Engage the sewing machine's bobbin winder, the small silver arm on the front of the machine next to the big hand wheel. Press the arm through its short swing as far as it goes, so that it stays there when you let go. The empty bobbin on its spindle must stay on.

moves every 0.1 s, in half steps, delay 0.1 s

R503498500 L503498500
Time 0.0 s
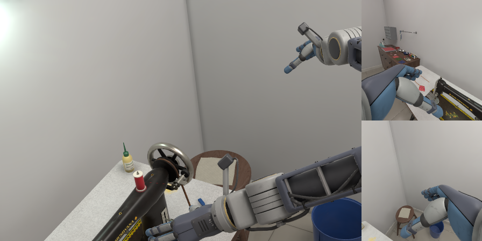C535 R550662526433566535547501588081t513490603i518589604m503590605r489590602e595624409 L474682421451560563580503560081t513510603i518411604m503411605r489410602e584617379

Rt506503501i500503499m500501500
Rt531522501i501508497m500508499r500503499
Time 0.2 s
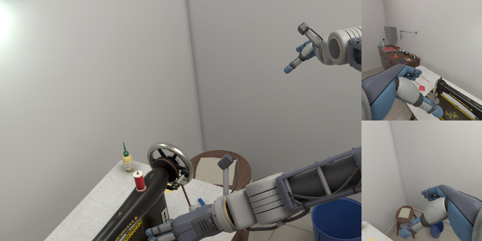C535 R550662526433566535547501588081t513490603i518589604m503590605r489590602e595624409 L474682421451560563580503560081t513510603i518411604m503411605r489410602e584617379

Rt548548489i503520488m500521494r499511496 L501498498
Rt541569472i504526481m500528489r497523487
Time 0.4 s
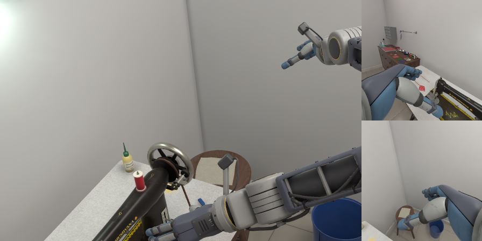C535 R550662527433566535547501588081t533501605i518594602m503595605r489592602e595624409 L474682421451560563580503560081t513510603i518411604m503411605r489410602e584617379

Rt509574461i504523481m500525486r496525483
Rt488552469i502514487m500517487
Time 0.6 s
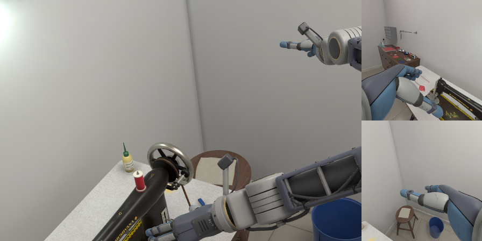C535 R550662527433566535547501588054t566546587i521610592m503615597r488607594e595624409 L474682421451560563580503560081t513510603i518411604m503411605r489410602e584617379

Ri501504496m501508493
Rt491507497i499499501m500501499r500503497
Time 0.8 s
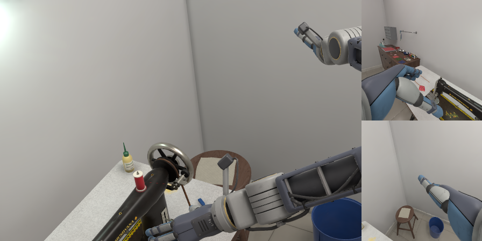C535 R550662527433566535547501588029t556580566i522618585m503625589r486618585e596624409 L474682421451560563580503560081t513510603i518411604m503411605r489410602e584617379

Rt495495505i494479516m500478514r500493506
Rt492483510i492452522m500439514r502458517
